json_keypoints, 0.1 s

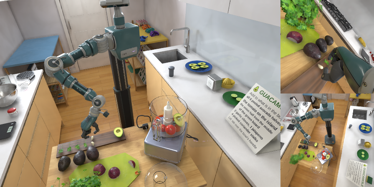R 400 -438 78, 1 0 -100, 18 -98 0, 17, tips 17 24 106, 17 69 108, 6 44 74, -10 40 66, -21 39 60. Base. Camera 1235 -526 886, -73 39 -56, 51 86 -7
{"arm": {"points": [399.3, -438.4, 197.5, 397.2, -420.2, 77.5, 403.8, -456.7, 77.6], "thumb": [17.0, 24.4, 106.5], "index": [17.3, 69.4, 107.7], "middle": [6.1, 43.5, 74.3], "ring": [-9.9, 39.9, 66.4], "little": [-21.3, 39.3, 59.9]}, "base": [0.0, 0.0, 0.000]}

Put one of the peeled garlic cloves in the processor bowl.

{"arm": {"points": [398.4, -439.6, 190.2, 395.5, -421.3, 70.2, 403.3, -457.8, 70.3], "thumb": [17.0, 24.1, 106.6], "index": [17.3, 69.6, 107.7], "middle": [6.1, 43.5, 74.4], "little": [-21.0, 39.4, 60.0]}}
